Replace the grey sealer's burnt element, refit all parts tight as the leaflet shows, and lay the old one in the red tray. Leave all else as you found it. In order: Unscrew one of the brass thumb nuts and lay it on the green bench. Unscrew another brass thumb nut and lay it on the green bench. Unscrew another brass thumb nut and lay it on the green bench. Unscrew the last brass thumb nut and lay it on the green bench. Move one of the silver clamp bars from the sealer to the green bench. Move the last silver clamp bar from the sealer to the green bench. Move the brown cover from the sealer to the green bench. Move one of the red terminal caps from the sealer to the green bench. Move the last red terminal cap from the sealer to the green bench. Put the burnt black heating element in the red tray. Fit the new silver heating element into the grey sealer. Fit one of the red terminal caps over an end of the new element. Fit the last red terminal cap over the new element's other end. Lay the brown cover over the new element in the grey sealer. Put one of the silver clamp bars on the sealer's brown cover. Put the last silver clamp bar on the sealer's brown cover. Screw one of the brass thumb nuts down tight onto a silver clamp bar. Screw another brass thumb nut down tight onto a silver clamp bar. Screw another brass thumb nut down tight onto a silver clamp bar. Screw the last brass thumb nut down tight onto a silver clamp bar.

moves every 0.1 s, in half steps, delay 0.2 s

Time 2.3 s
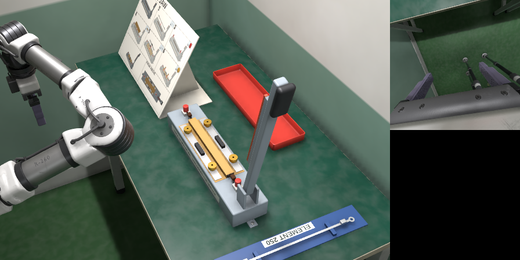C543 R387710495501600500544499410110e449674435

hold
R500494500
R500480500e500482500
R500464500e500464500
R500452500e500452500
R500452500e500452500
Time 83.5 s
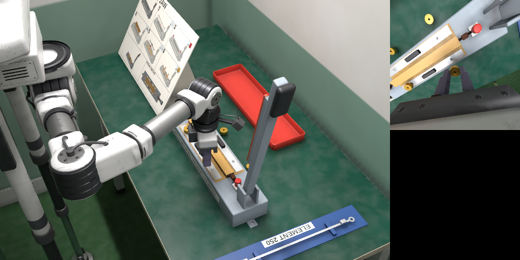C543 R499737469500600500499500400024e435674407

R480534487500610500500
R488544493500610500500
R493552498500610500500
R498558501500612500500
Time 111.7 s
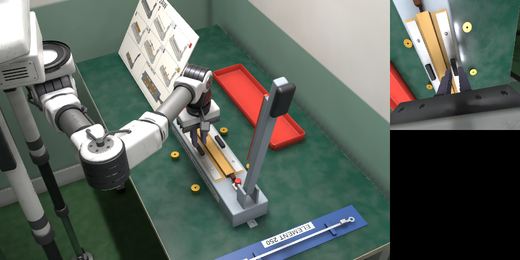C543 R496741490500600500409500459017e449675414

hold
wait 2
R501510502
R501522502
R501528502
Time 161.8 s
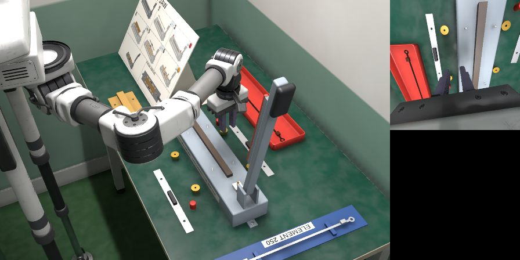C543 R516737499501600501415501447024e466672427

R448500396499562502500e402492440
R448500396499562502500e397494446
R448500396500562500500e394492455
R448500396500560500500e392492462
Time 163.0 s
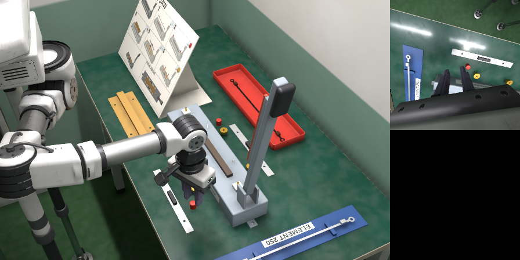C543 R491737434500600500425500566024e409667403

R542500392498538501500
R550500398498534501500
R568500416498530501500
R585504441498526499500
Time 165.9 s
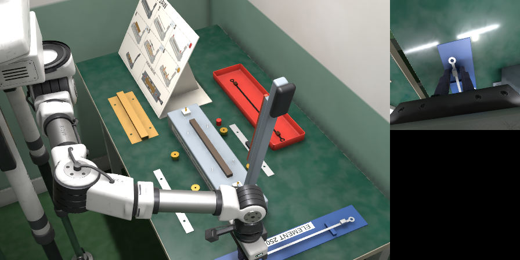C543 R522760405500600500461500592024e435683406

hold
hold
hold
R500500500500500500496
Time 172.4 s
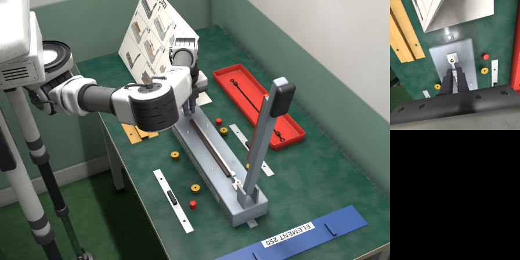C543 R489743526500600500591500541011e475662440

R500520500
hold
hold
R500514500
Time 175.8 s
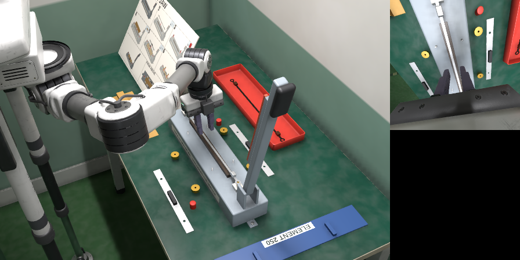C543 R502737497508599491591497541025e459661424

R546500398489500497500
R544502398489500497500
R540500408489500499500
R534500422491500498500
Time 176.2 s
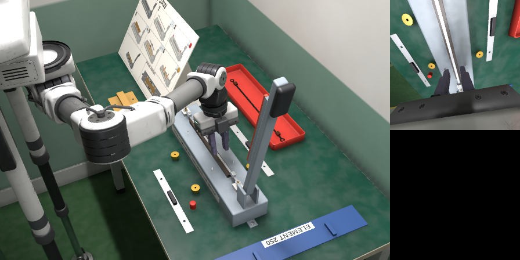C543 R511737476509598484591498542025e451662418

R525504447493502498500
R514506469
R507504488498500499500
hold
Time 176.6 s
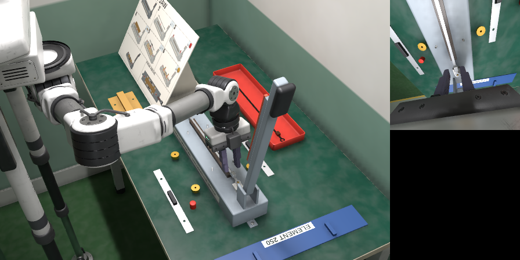C543 R518738462510597478591500541025e447662416

hold
hold
hold
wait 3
R500508500
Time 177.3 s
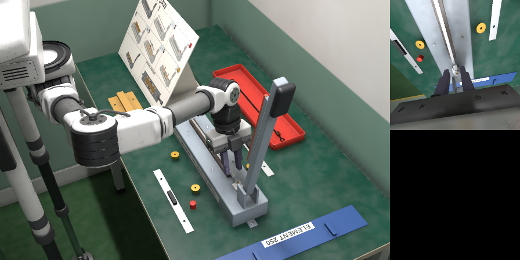C543 R518738461510597478591500541025e447662416

R500516500
R501528498
R501534498
R501532498
R500522500
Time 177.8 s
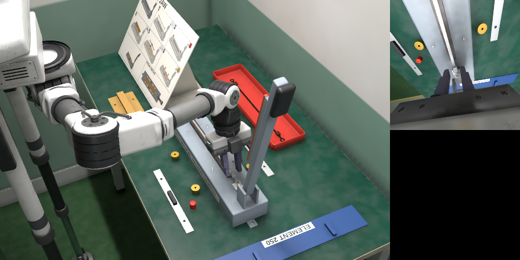C543 R518741461510597478591500541025e448663415

R500510500
R500504500
hold
R500500500500500500482
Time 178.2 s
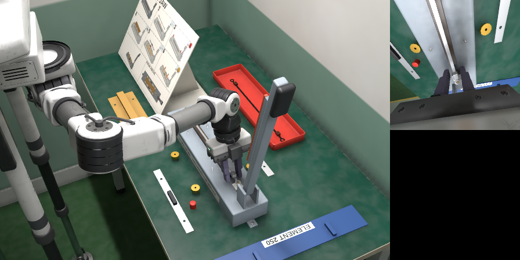C543 R518746460510597478591500541025e448666415

hold
hold
hold
hold
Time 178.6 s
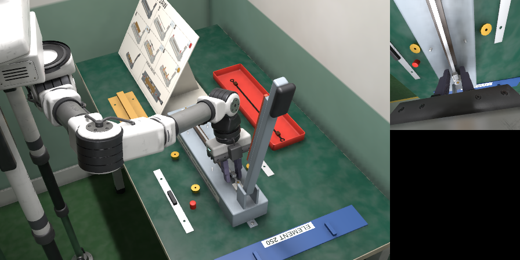C543 R518746460510597478591500541016e448666415

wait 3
R500504500
R498506499
hold
R498508499
hold
hold
R498510499
R498514499
hold
hold
R498514499499500498500
R498514499501500496500
R498512499502498493500
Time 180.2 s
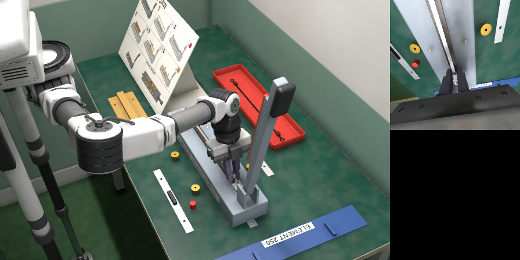C543 R518746461511597478591499541011e449666415

R498510499502498491500
hold
R498510499499498498500
hold
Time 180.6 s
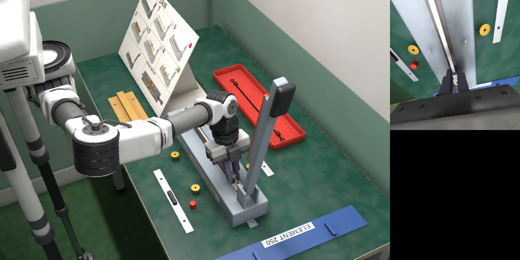C543 R518747461514597480591495541011e446667414

hold
R498506499498498501511
R498504499
R498502499
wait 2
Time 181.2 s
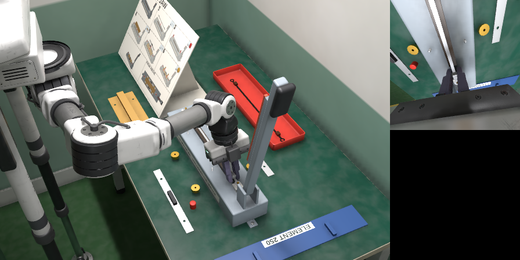C543 R518747461515597480591494541011e446666414

hold
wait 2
R500492500
R500482500
R502470499
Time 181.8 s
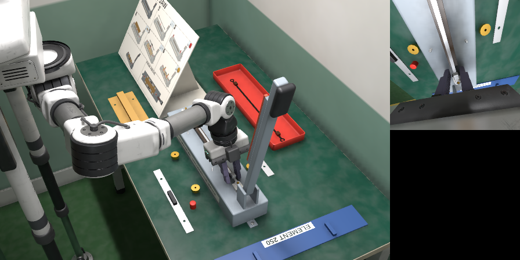C543 R518747460515597480591495542022e446666413

R502466499499500502500
R501472498498502507500
R502482499496502509500
R502490499
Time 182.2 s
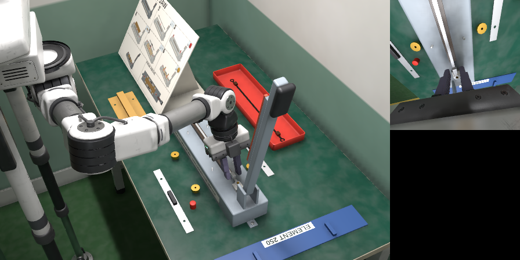C543 R518742460515597479591495542022e445664414

hold
hold
R500500500500500500478
hold
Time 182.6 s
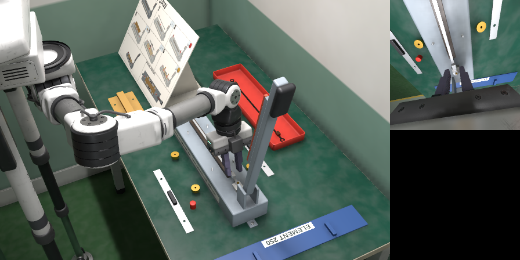C543 R519739460511597478591500541022e447662415

hold
hold
hold
hold
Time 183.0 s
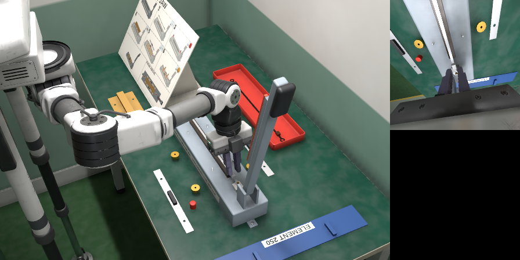C543 R519739460511597478591500541007e447662415

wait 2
R500506500
R502512499
R502516499
R500514500
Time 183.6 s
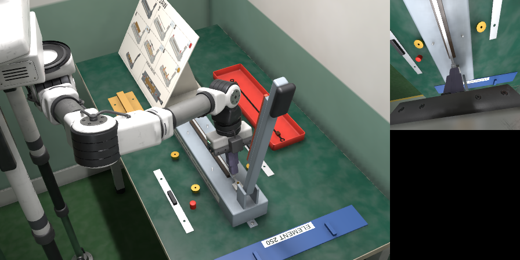C543 R519739460511597478591500541000e447662415

R500514500
R500522500
R498526499501500502500
R498526499
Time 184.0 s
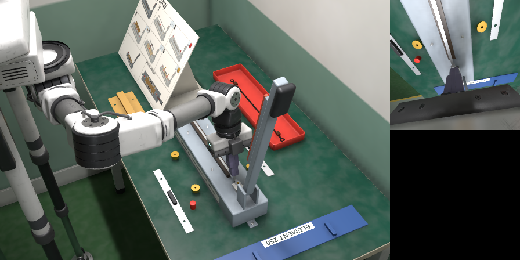C543 R519741460511597478591499541000e448663415

R498526499
R498526499
R498528501
hold
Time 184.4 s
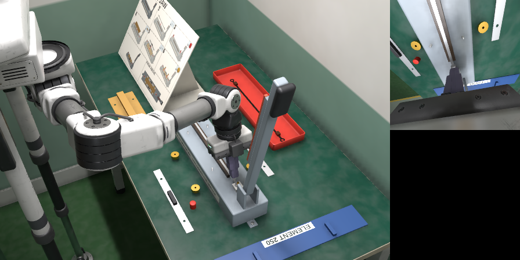C543 R519743460511597477591500541000e448664415

hold
R498516501
R498502501
R497482503
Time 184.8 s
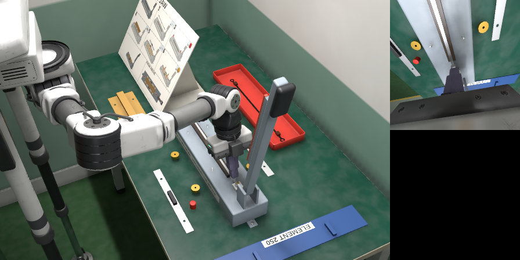C543 R519743460511597477591500541000e448664416

R494464510
R482460540504500501500
R469472573507500504500
R457488597510500506500
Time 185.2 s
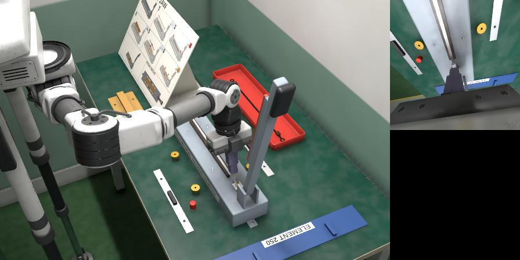C543 R518738461510597478591500541000e447662416

R453496607510500506500e535506519
R450500610512500505500
R451500612512500505500
R451500612512500505500
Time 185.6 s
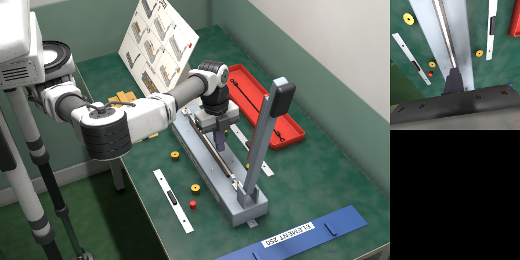C543 R509736481507598484591500542000e452660419

R451500612512500507500
R450502610512500507500
R449500608512500505500
R453500605510500506500
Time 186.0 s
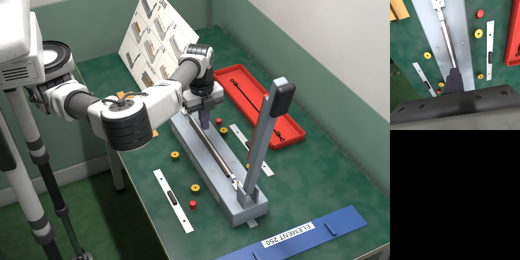C543 R499736503503600492591500541000e461661426

R456504595510500506500
R471520566
R485532535504500501500
R495530512e512522505
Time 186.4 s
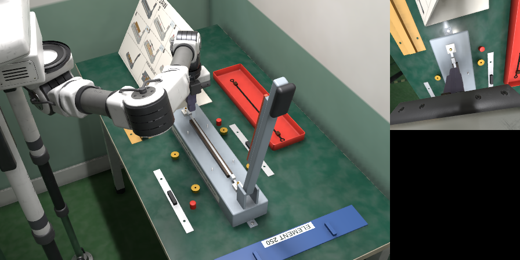C543 R490736524500600499591500541000e472662437

R499522502
R500518500
R500518500
R500518500
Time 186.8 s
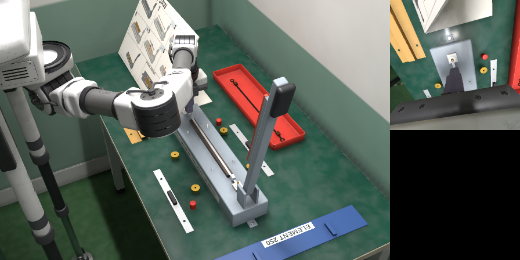C543 R489742526500600500591500541000e475666440

R499518498
R499524498
R499528498
hold
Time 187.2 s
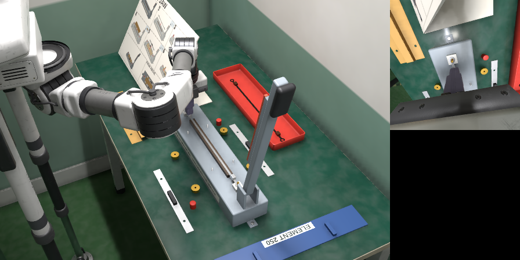C543 R489743526501600500591499541000e476667440

R499530498
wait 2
R499520498
R499512498
R499502498501500502500
R500492500
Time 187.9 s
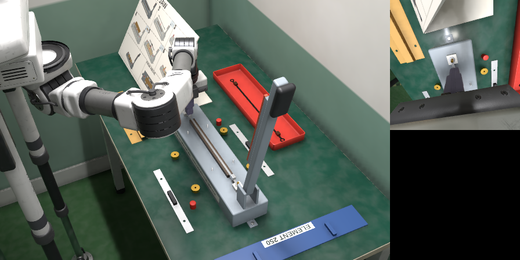C543 R489743526501600500591499541000e476667440

R500482500
R500478500
R500486500
hold
